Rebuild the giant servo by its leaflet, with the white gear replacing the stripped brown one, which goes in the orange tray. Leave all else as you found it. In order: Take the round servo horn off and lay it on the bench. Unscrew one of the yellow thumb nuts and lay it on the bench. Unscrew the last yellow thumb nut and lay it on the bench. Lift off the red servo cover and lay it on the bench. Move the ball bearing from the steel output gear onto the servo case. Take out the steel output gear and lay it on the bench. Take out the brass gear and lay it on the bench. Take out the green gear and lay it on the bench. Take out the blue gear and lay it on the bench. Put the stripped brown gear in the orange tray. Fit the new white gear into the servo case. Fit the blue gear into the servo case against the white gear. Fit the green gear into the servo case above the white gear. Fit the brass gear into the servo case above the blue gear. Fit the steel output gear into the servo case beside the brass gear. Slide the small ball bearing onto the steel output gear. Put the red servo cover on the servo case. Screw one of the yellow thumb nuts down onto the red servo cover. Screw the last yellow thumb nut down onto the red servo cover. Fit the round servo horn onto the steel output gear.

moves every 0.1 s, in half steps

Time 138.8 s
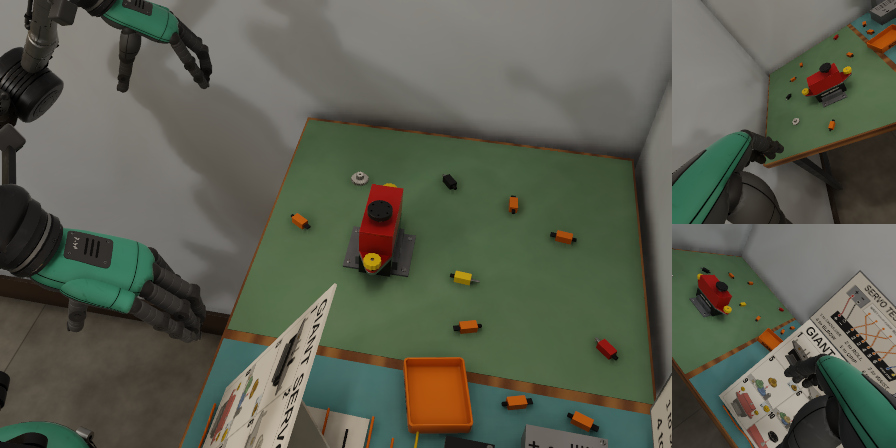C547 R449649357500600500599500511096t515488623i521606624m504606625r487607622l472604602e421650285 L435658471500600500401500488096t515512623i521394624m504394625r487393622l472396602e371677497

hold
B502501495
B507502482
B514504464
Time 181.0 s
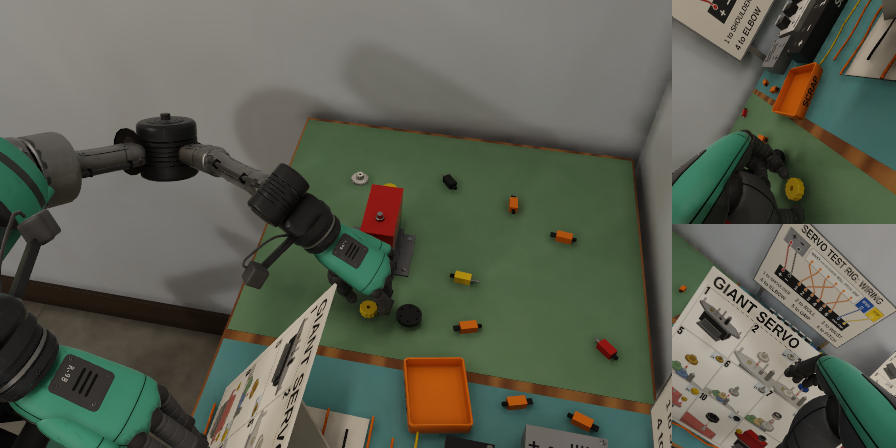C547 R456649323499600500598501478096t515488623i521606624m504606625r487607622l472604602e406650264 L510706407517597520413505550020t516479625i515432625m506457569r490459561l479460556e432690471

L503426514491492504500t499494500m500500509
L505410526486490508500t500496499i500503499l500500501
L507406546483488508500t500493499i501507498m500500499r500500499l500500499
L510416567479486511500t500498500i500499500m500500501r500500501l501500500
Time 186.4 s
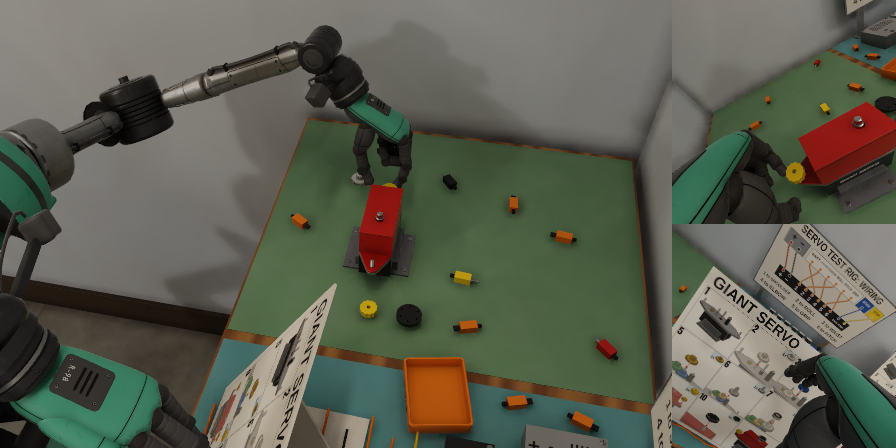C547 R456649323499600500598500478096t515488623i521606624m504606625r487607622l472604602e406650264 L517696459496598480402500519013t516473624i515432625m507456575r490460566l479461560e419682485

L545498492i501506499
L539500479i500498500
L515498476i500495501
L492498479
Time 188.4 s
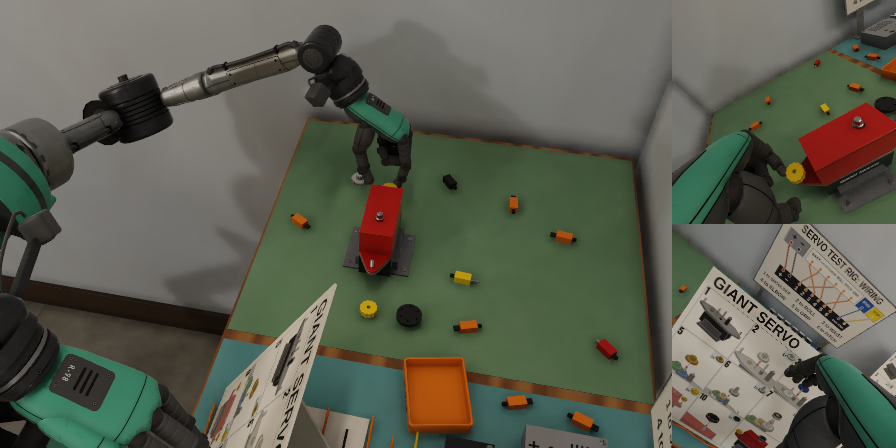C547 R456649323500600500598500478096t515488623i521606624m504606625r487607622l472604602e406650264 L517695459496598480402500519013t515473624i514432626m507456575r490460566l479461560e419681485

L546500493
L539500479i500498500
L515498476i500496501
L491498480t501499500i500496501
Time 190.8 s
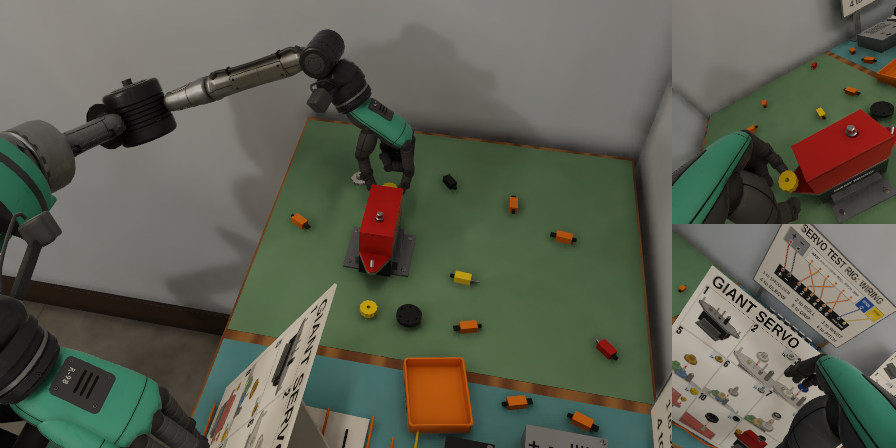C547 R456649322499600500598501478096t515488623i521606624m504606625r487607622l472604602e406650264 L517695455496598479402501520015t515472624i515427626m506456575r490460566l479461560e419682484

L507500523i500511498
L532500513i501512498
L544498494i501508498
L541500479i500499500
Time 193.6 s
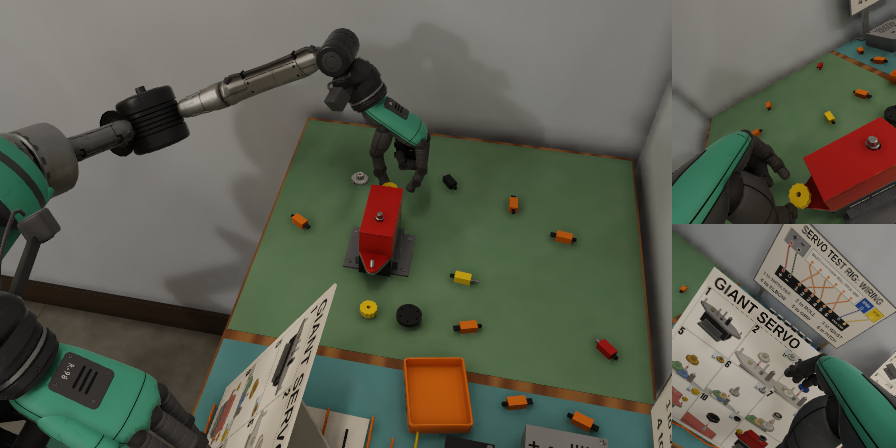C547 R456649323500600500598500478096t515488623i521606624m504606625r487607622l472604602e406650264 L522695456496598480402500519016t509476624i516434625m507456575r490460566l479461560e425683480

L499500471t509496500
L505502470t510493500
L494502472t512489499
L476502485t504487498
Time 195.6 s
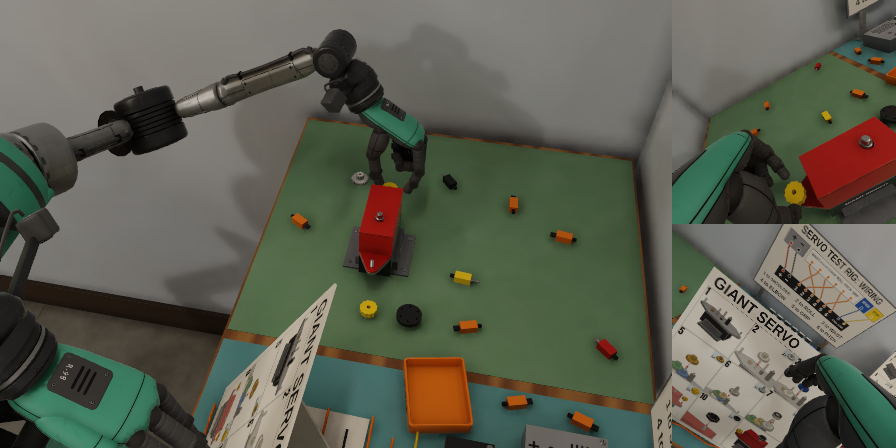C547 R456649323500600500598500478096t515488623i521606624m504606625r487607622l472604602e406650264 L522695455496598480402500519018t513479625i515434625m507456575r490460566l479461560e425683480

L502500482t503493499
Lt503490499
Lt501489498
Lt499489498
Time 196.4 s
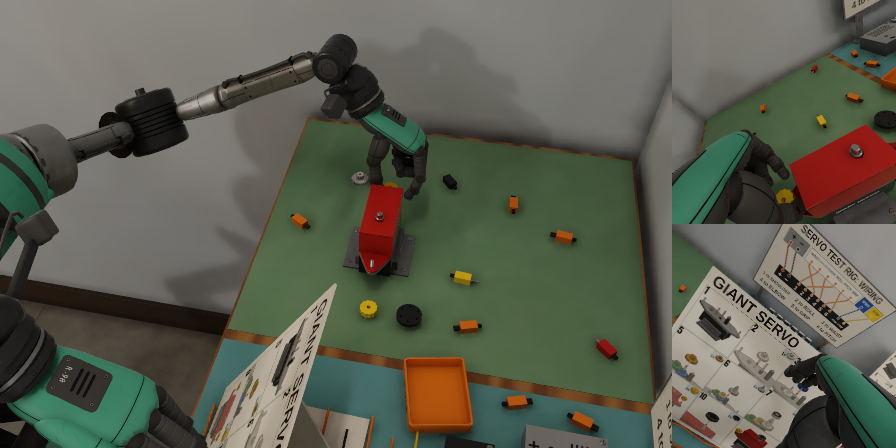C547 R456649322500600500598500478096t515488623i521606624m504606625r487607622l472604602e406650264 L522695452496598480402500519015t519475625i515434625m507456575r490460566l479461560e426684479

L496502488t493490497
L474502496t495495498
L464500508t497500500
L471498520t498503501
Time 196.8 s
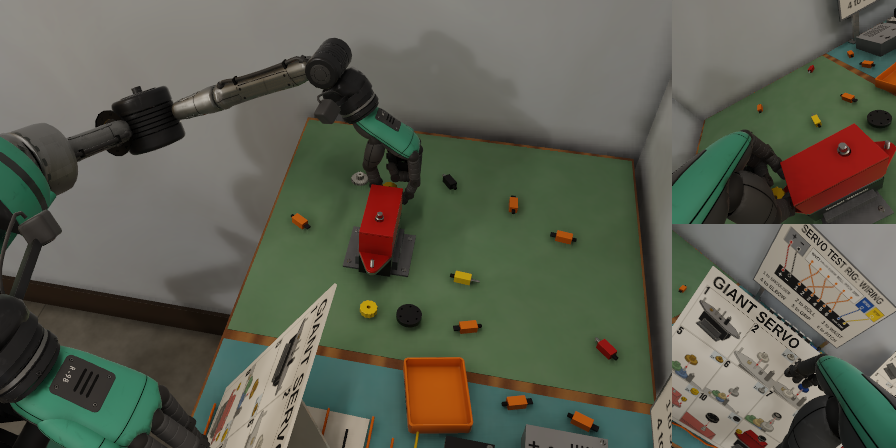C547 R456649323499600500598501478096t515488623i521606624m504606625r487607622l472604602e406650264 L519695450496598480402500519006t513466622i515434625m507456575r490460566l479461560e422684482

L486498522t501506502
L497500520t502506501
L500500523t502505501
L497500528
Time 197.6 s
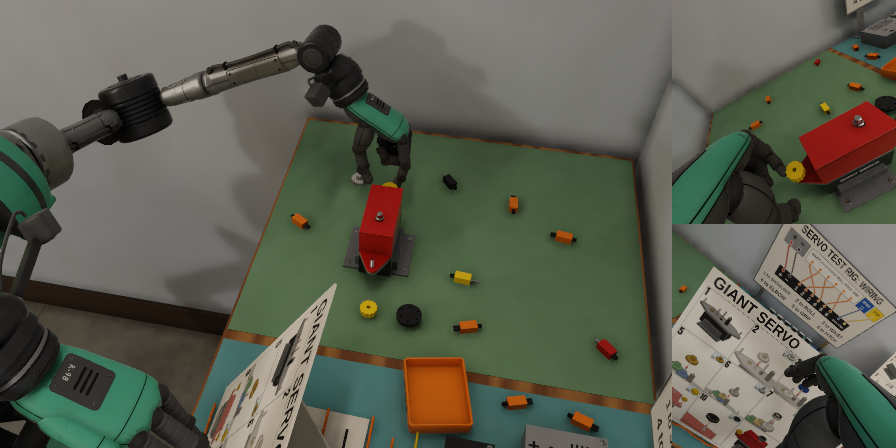C547 R456649323499600500598500478096t515488623i521606624m504606625r487607622l472604602e406650264 L517695460496598480402500519014t515473624i515432626m507456575r490460566l479461560e419681485

L536498492i500505499
L524500480i500499500
L509500477i500497501
L501498479i500497501
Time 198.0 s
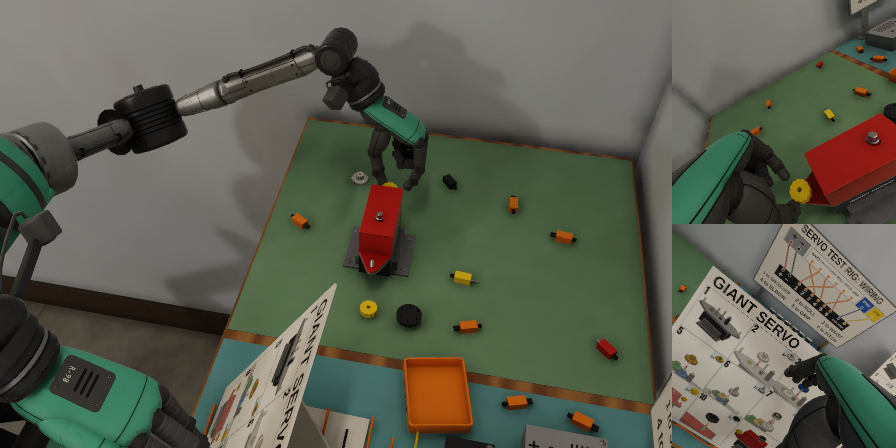C547 R456649323499600500598501478096t515488623i521606624m504606625r487607622l472604602e406650264 L522696457496598480402500519014t512475624i515435625m507456575r490460566l479461560e425683480

L498498477t503498500
L500500474
L505500470t509496500
L508500468t511494500
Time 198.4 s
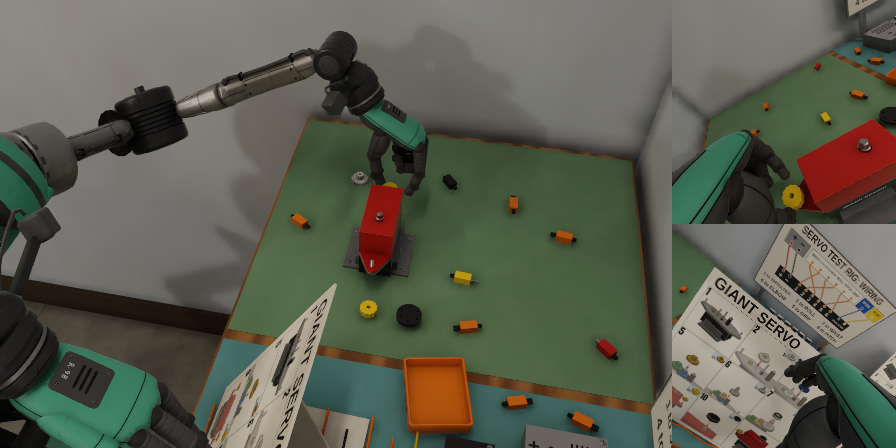C547 R456649323500600500598500478096t515488623i521606624m504606625r487607622l472604602e406650264 L522695454496598480402500519019t505479624i515434626m507456575r490460566l479461560e425683480

L493500470t513491500
L474502477t516486500
L469500497t515484498
L473498517t505494499
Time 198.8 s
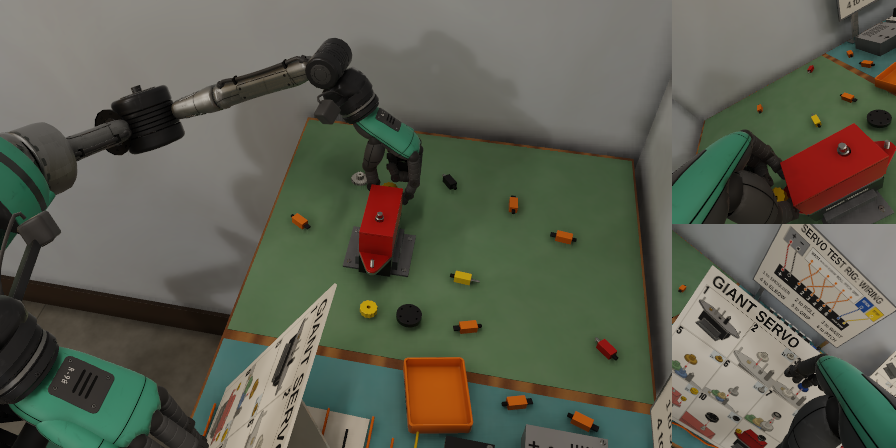C547 R456649322499600500598501478096t515488623i521606624m504606625r487607622l472604602e406650263 L520696450496598480402500519011t516471624i515434626m506456575r490460566l479461560e423683482

L484498523t504500500
L494498522t501503501
L498500522t497504500
L498500527t495504500
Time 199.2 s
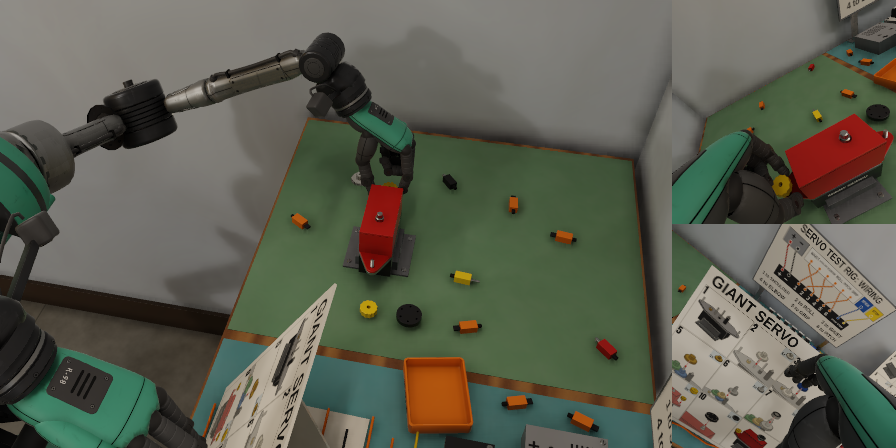C547 R456649322499600500598501478096t515488623i521606624m504606625r487607622l472604602e406650263 L517695453496598479402500520011t520470624i516430626m506456575r490460566l479461560e420682484

L493500534i499504499
L492500535
L509500524i499511498
L530498509i500512497
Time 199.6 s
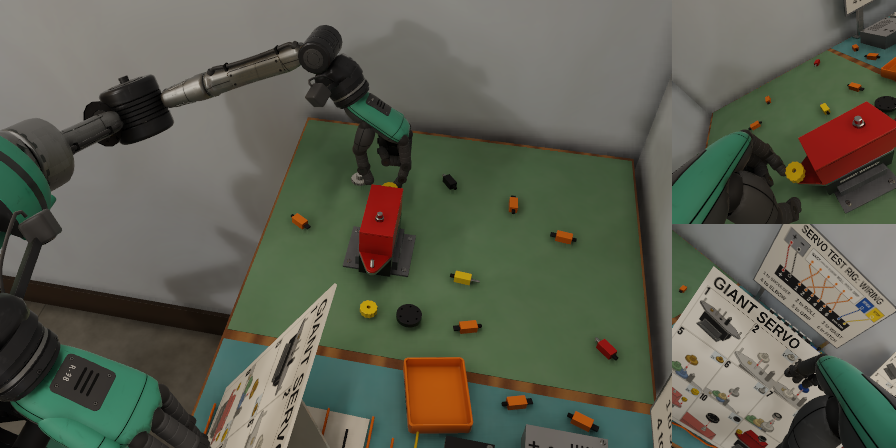C547 R456649323499600500598501478096t515488623i521606624m504606625r487607622l472604602e406650264 L516696459496598480402500519015t516472624i514428626m506456575r490460566l479461560e419682485

L533498492i500505499
L523500481i500499500
L509498477i500497501
L501498479
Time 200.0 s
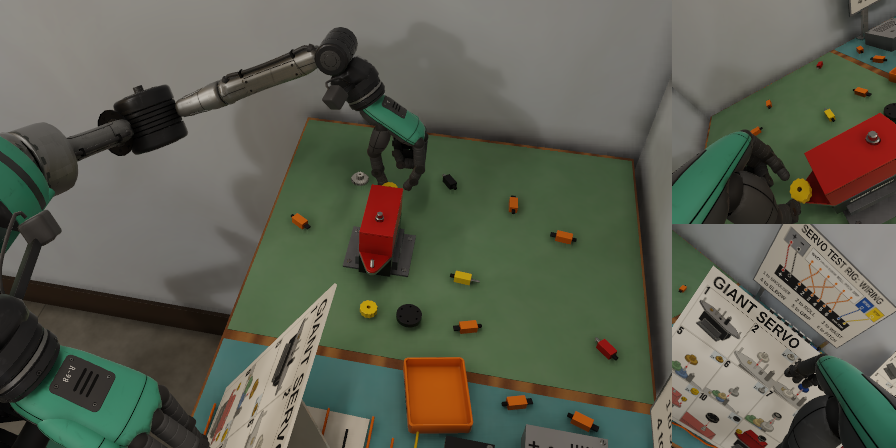C547 R456649323499600500598501478096t515488623i521606624m504606625r487607622l472604602e406650264 L522695457496598480402500519014t513474624i515435625m507456575r490460566l479461560e425683480

L492502483
L485504486
L486502492t507498501
L493500496t507497501
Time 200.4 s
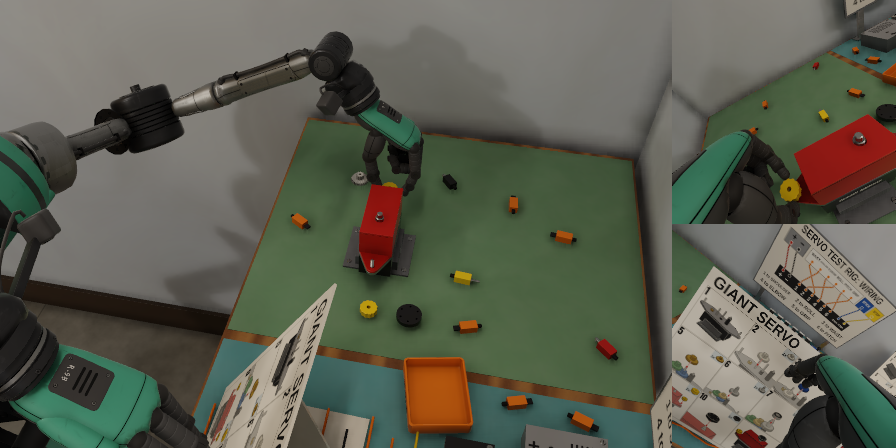C547 R456649323499600500598501478096t515488623i521606624m504606625r487607622l472604602e406650264 L520696455496598480402500519015t514475624i515434625m507456575r490460566l479461560e423683481

hold
Lt502497500i500501500
Lt499498499i500504500
Lt498499499
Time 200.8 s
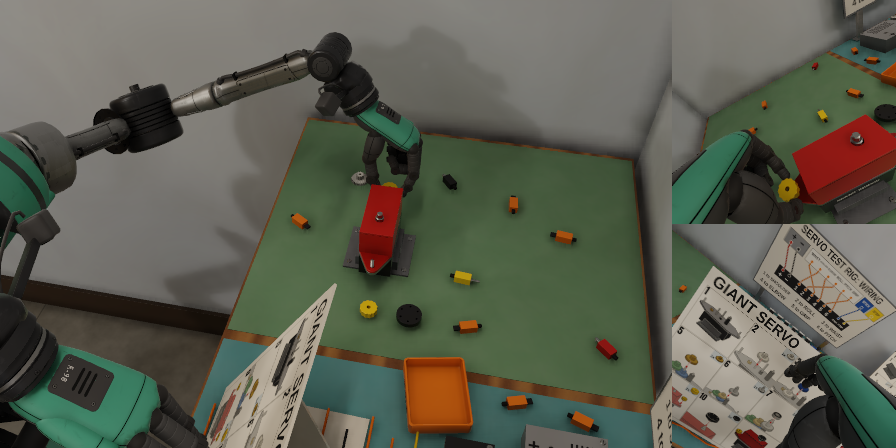C547 R456649323499600500598500478096t515488623i521606624m504606625r487607622l472604602e406650264 L520696454496598480402500519013t517474625i515436625m507456575r490460566l479461560e423683482

Li500504500
Lt499497500i500501500
Lt500492499i501505499m500500498r500500499l500500499
Lt500491498i501506498m500500497r500500497l500500497
Lt500490498i501507498m500500497
Lm500500497r500500497l500500497
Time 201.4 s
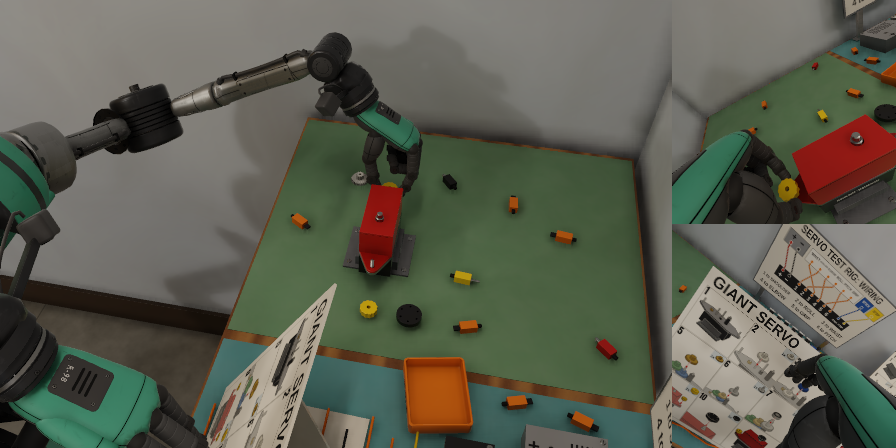C547 R456649323499600500598500478096t515488623i521606624m504606625r487607622l472604602e406650264 L520696454496598480402500519011t516473625i516438625m507456572r490460564l479461558e423683482

Lt500490498i501507498m500500497r500500497l501500497
Lm500500497r500500497
Li501508498m500500497r500500497l500499498
L500498500t500489498m500500497r500499497l500499498
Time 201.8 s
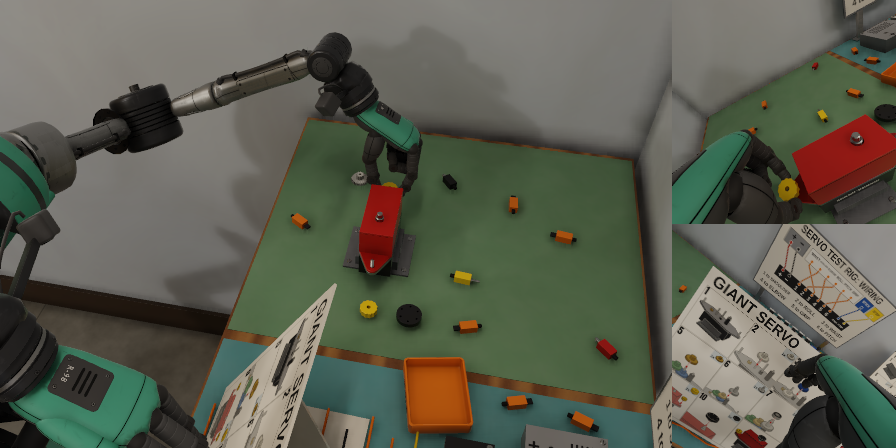C547 R456649323499600500598500478096t515488623i521606624m504606625r487607622l472604602e406650264 L520696454496598480402500519011t516473625i516438625m507456568r490460560l479461554e423683482

L500496500t500489497m500500497
L500494500i501509497m500500497r500499498l500499498
L500494500t500488497i501510497m500500497
L500492500500488500500t500487497i501511497r500499498
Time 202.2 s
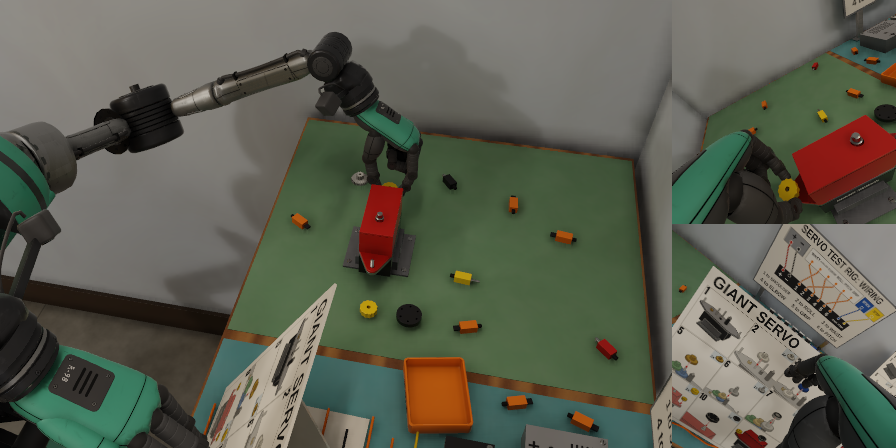C547 R456649323499600500598501478096t515488623i521606624m504606625r487607622l472604602e406650264 L520696454496598480402500519011t516473625i516438625m507456565r490459558l479459552e423683482

L499492502500474500500t501485496i502512496m500499498l500499499
L497492501500468500500t501483495i502513495r499499499
L497498501500468500500r499499499
L500484500500478500500i502514496
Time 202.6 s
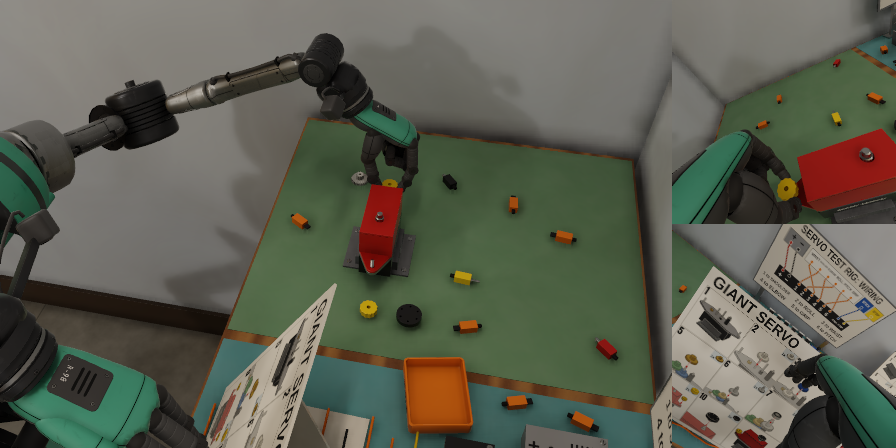C547 R456649323500600500598500478096t515488623i521606624m504606625r487607622l472604602e406650264 L520694454500598479400500502011t516472624i515438625m507455563r490458556l478458551e421682483

L501468503
L502470515500504500500
L506492532500512500500
L509538543500522500500
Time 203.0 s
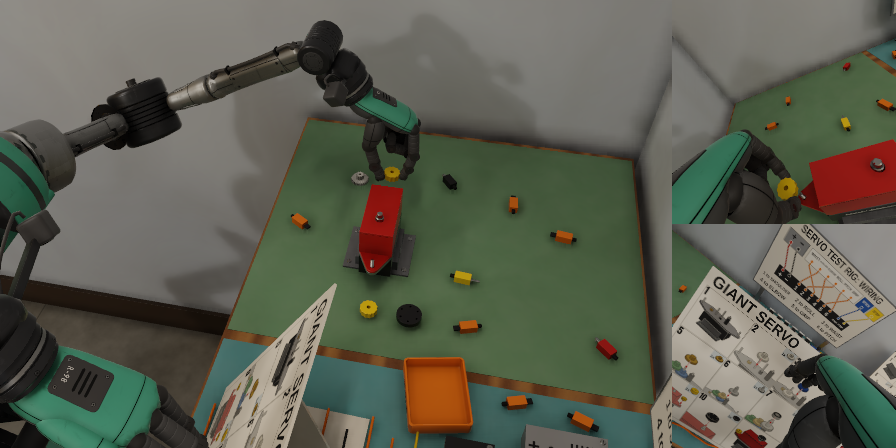C547 R456649322500600500598500478096t515488623i521606624m504606625r487607622l472604602e406650264 L520690457501598479400500499010t516471624i515437626m507455562r490458556l478458551e422681483

L509578543500530500500e487512506
L505590529500528500500
L502576515500522500500
L500554504t502486496r500499500
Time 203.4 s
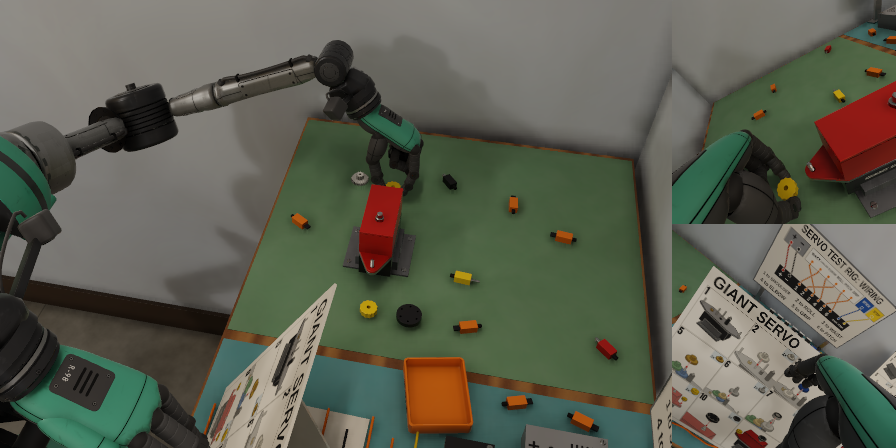C547 R456649323499600500598501478096t515488623i521606624m504606625r487607622l472604602e406650264 L522706464496598479402500518010t516471624i515437626m507455562r490458556l478458551e420685483

L499534502
L500516500
hold
hold
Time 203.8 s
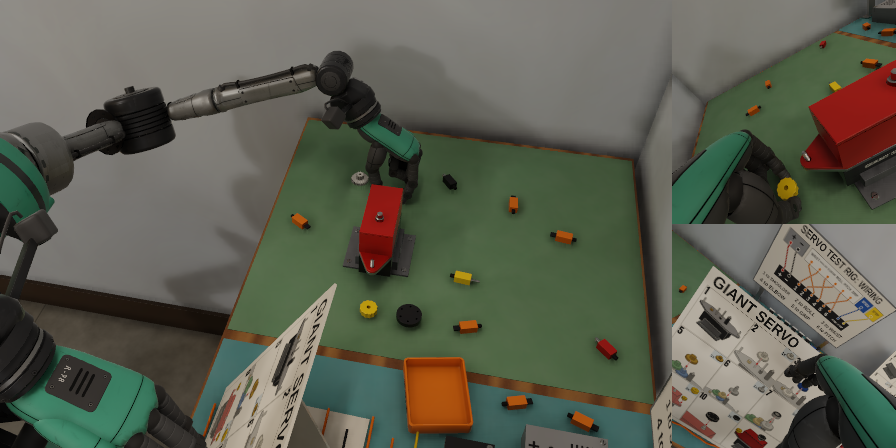C547 R456649322500600500598500478096t515488623i521606624m504606625r487607622l472604602e406650264 L522709464497598479402501519010t516471624i515437626m507455562r490457556l478458551e420686483

hold
L502502501500500500500
hold
hold
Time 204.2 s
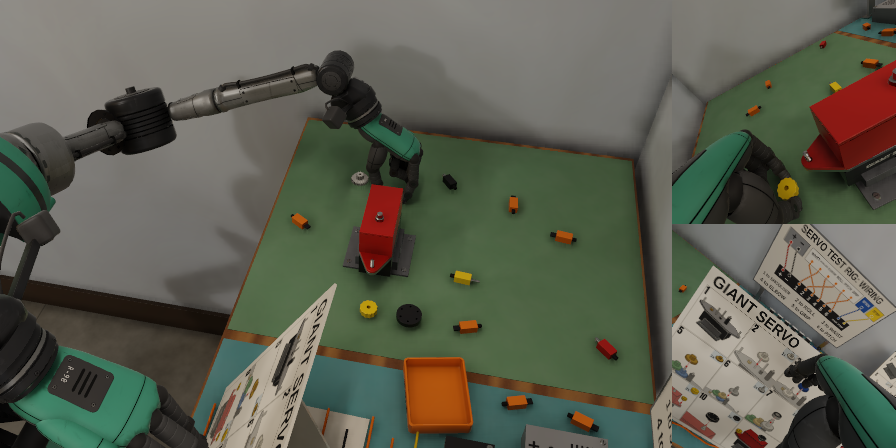C547 R456649322499600500598501478096t515488623i521606624m504606625r487607622l472604602e406650264 L522709464497598479402501519010t517472624i515438626m507455562r490457556l478458551e420686483

hold
hold
L500500500
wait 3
Lt500488497i502512496
Lt500496499i501505499
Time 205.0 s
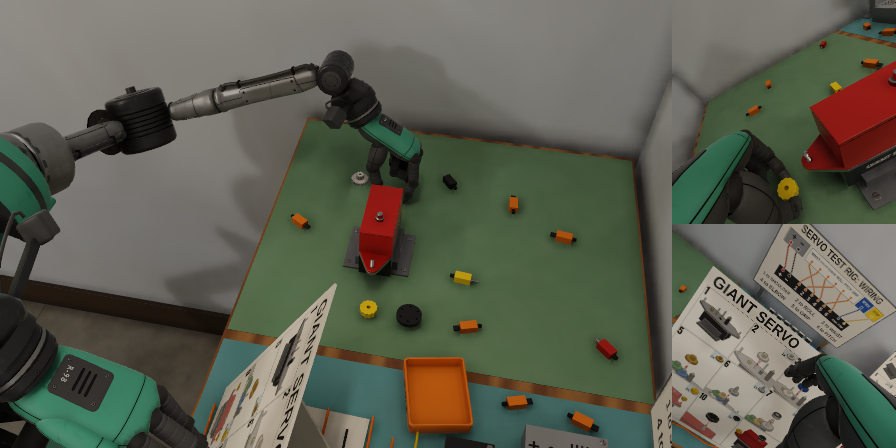C547 R456649323499600500598500478096t515488623i521606624m504606625r487607622l472604602e406650264 L522709464497598479402501519010t517472624i515437626m507455562r490457556l478458551e420686483

Lt500501500i500499500
Lt500501500i500499500
Lt500501500i499498500
Lt500502500i500498500
Lt500505500i500494500m500500501r500501501l500500501
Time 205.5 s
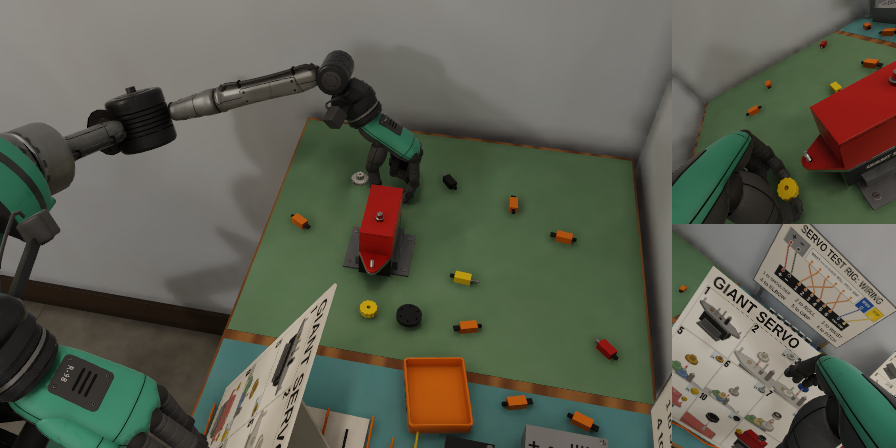C547 R456649323499600500598500478096t515488623i521606624m504606625r487607622l472604602e406650264 L522709464497598479402501519014t517474624i515435626m507455562r490457556l478458551e420686483

Lt499506500i500493500m500501505r500502503l500502504
Lt498505500i500494499m500501506r500501503l500501503
Lt498504500m499500506r500501506l501502505
Lt498506500i500498500m499500506r500501505l500500503
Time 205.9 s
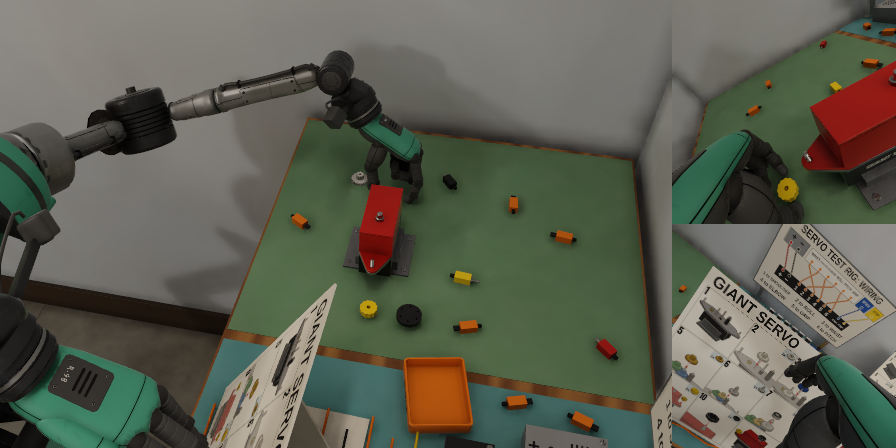C547 R456649323499600500598500478096t515488623i521606624m504606625r487607622l472604602e406650264 L522709464497598479402500519021t516478624i515428625m507456568r490458559l478460554e420686483

L498492499t498512500i500494501m500501505r500500504l500500503
L498482499t498519499i500489500r500500502l500500502
L498458496503500499500t500512500i500490500m500500502r500500502
L496436491507502500500t501502500
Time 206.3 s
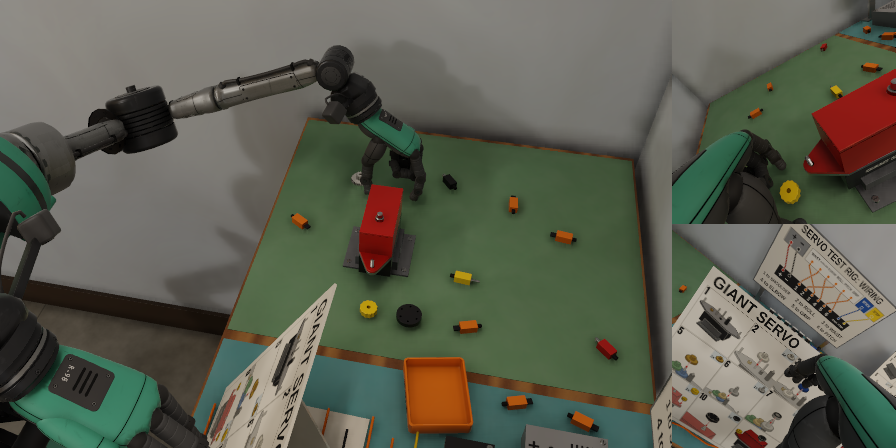C547 R456649323499600500598501478096t515488623i521606624m504606625r487607622l472604602e406650264 L522706464496598480402500519042t514495624i515418625m506457574r490459565l478460558e420685483

L495418478510502499500l501500501
L491412461513500498500t500496500
L487418441515500498500t500498500
L484430427517500496500l500501501
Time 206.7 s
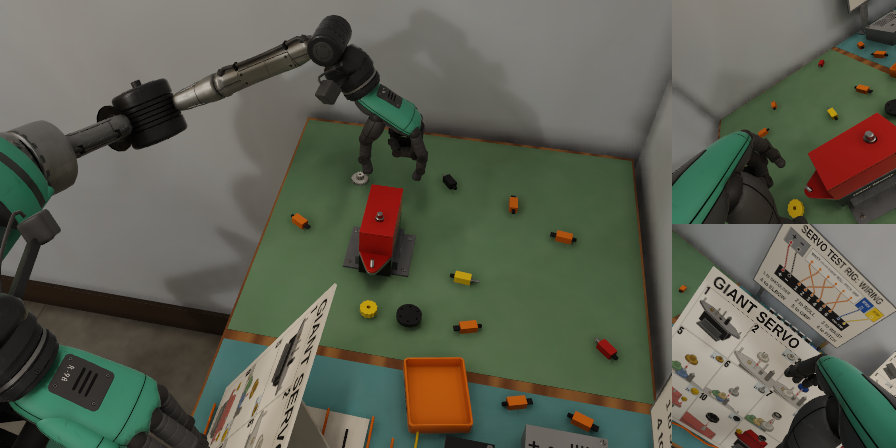C547 R456649323499600500598500478096t515488623i521606624m504606625r487607622l472604602e406650264 L520691459497599487402500519040t515491624i515416625m506456574r490459565l479460559e425681481

L481454413515500495500
L480476407514500497500
L483504421510500499500
L487522445507500500500
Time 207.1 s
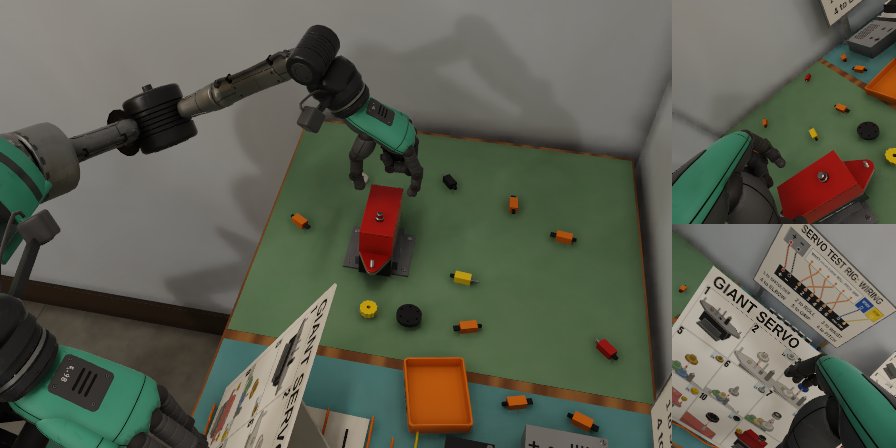C547 R456649322499600500598501478096t515488623i521606624m504606625r487607622l472604602e406650264 L517683440500600499402500519040t515491624i515416625m506456574r490459566l478461560e430681477

L493532472
L496530491
L498528499
L500526500
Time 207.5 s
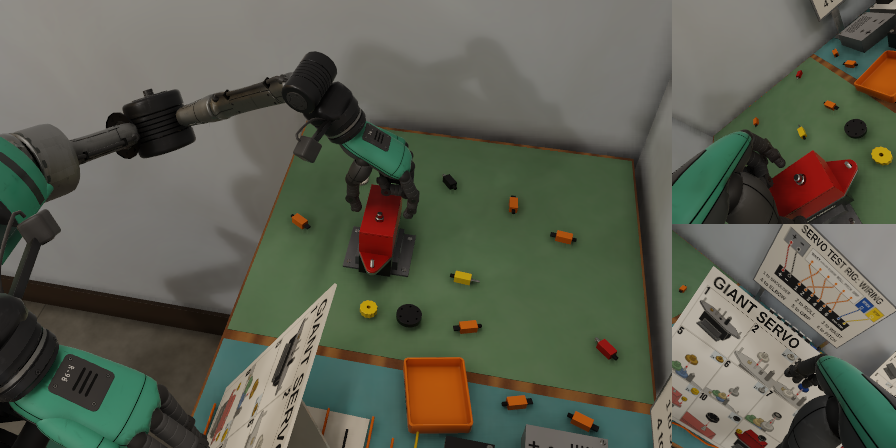C547 R456649323499600500598501478096t515488623i521606624m504606625r487607622l472604602e406650264 L516690436500600500402500519040t515491624i515416625m506456574r490459566l478461560e428683477

L500516500
hold
hold
Lt500498500i500502500
Lt500495500i500505500
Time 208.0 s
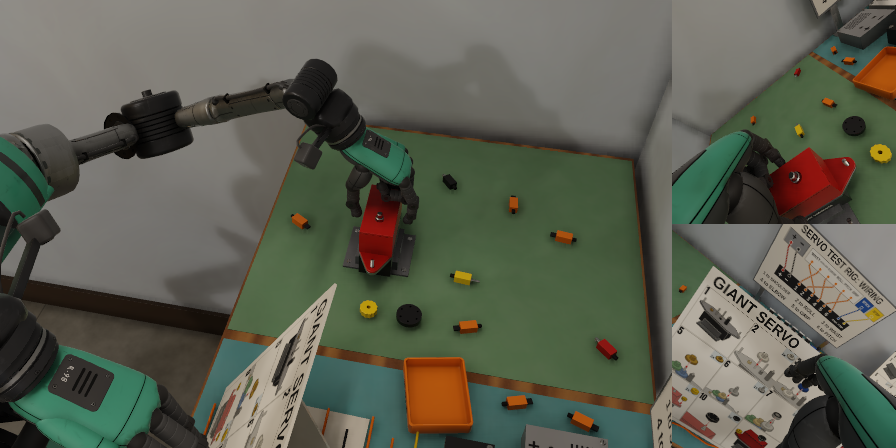C547 R456649323499600500598500478096t515488623i521606624m504606625r487607622l472604602e406650264 L516692436500600500402500519039t515491624i515416625m506456574r490459566l478461560e428684478

hold
Lt500496500i500505500
Lt500496500i500505500
Li500505500
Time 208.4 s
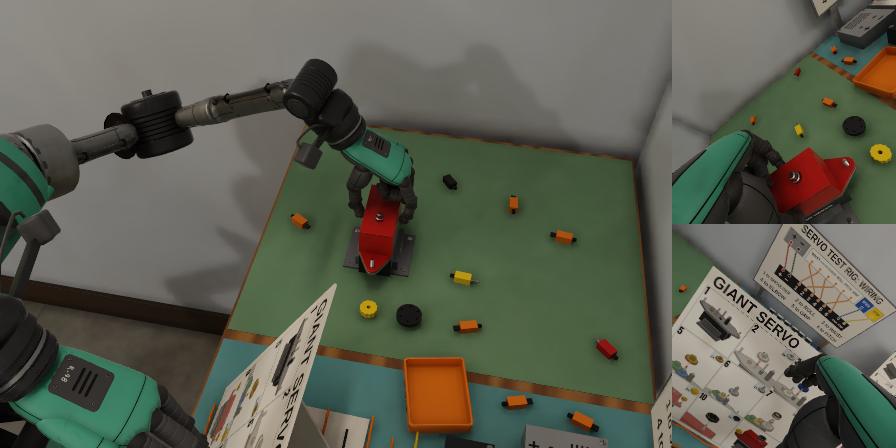C547 R456649323499600500598501478096t515488623i521606624m504606625r487607622l472604602e406650264 L516692436500600500402500519031t515485624i515423626m506456574r490459566l478461560e428684478

Lt500496500i500505500
Lt500498500
Lt501489499i501511498m500500498r500500499l501499498
Lt501481497i502519496m500500497r500500497
Lt502478496i503521495m500500497l501500497
Lt502477495i503522494m500500497r500500497l501500497
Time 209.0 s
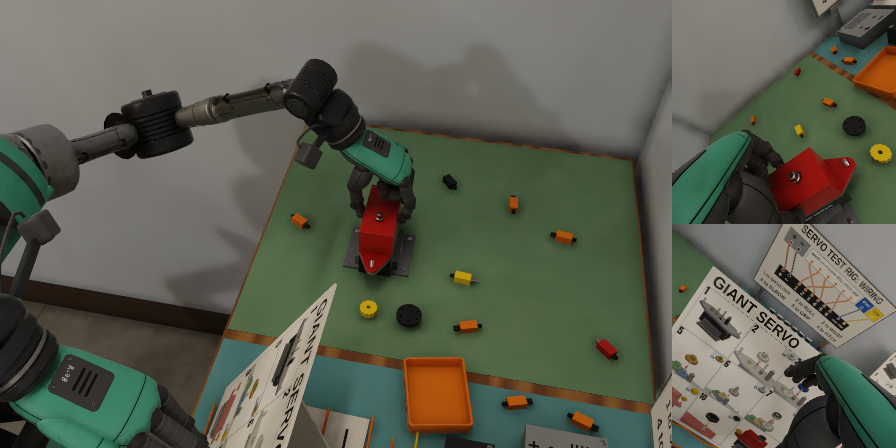C547 R456649323499600500598501478096t515488623i521606624m504606625r487607622l472604602e406650264 L516692436500600500402500519027t515483624i516426625m506456571r490459563l479461557e428684478

Lm500500497r500500497
Lm500500497r500500497l500500498
Lm500500497r500500497l500500498
hold
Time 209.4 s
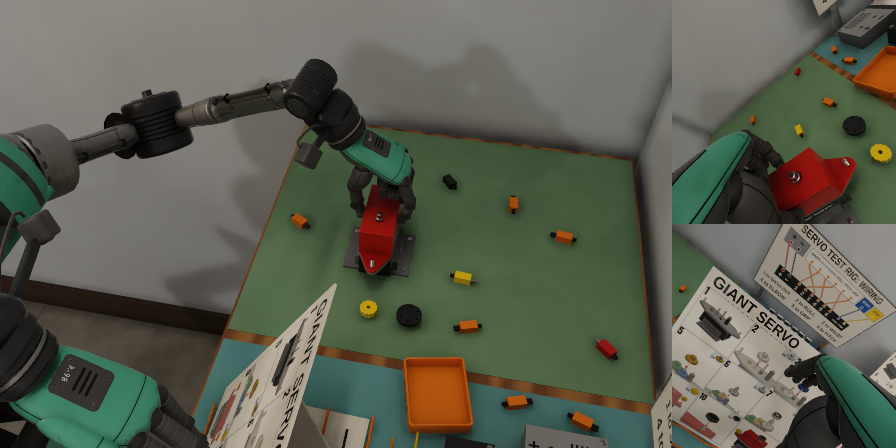C547 R456649323499600500598500478096t515488623i521606624m504606625r487607622l472604602e406650264 L516692436500600500402500519027t515483624i516426625m506456567r490460559l479461554e428684478

Lm500500497r500499497l500499498e504512493
Le511532479
Lm500500497l500499498e517546466
Le519550458
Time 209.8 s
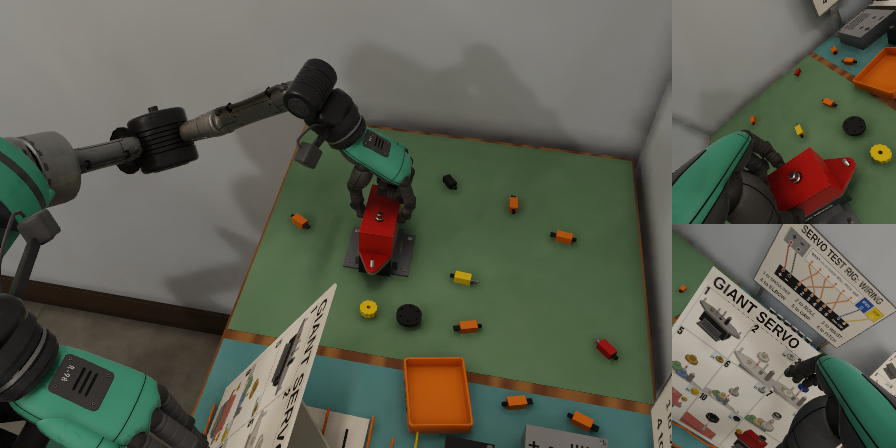C547 R456649323499600500598500478096t515488623i521606624m504606625r487607622l472604602e406650264 L516692436500600500402500519027t515483624i516426625m506456564r490459557l478459552e429689474

Lm500499498r500499499l500499499e519548453
Le519544450
Le513528463
hold
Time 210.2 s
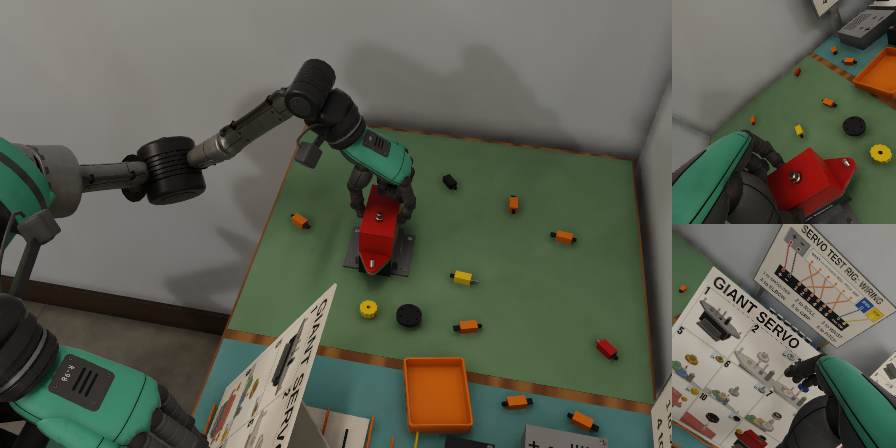C547 R456649323499600500598501478096t515488623i521606624m504606625r487607622l472604602e406650264 L516692436500600500402500519027t515483624i516426625m506455562r490458556l478459551e433697465

hold
L501474498
L501448498500502500500
L499432497501502498500
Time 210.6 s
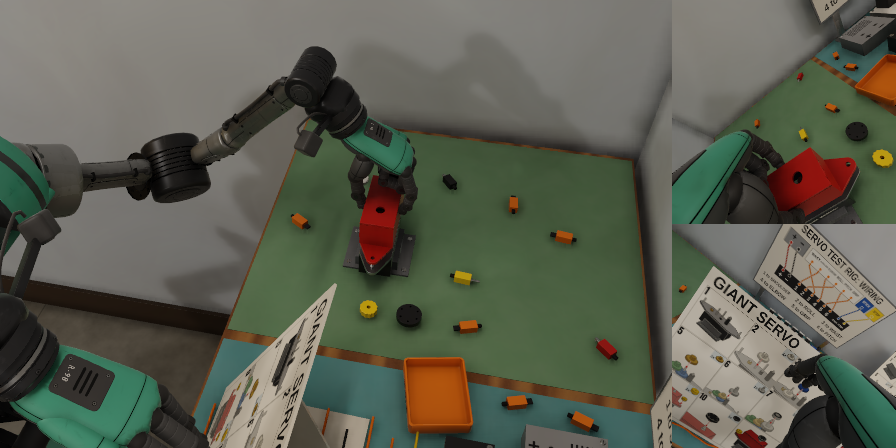C547 R456649323499600500598501478096t515488623i521606624m504606625r487607622l472604602e406650264 L516685436500600500402500520027t515483624i516426625m506455562r490458556l478459551e435695464

L498432499
L500434500
L497438501
L484458495e507474504
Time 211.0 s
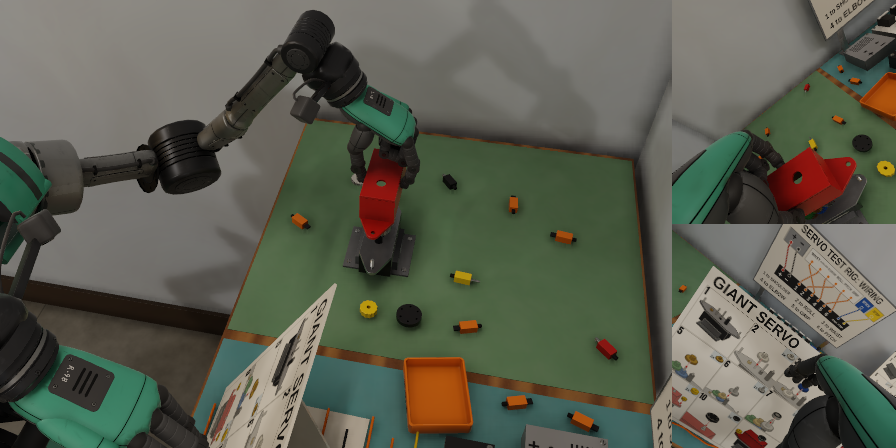C547 R456649323499600500598500478096t515488623i521606624m504606625r487607622l472604602e406650264 L516674436500600500402500520027t515483624i516426625m506455562r490458556l478459551e440687462

L468482492e487486525
L449516487e460500553
L435544483e439506573
L428568479e429520569
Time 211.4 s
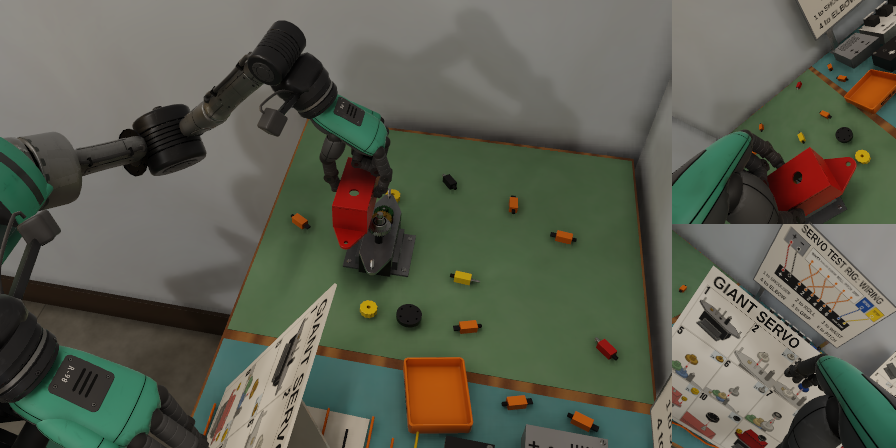C547 R456649323499600500598501478096t515488623i521606624m504606625r487607622l472604602e406650264 L505677433501600501402501520027t515483624i516426625m506455562r490458556l478459551e433686471

L431578479e430530553
L439586481
L450588486
L466578491
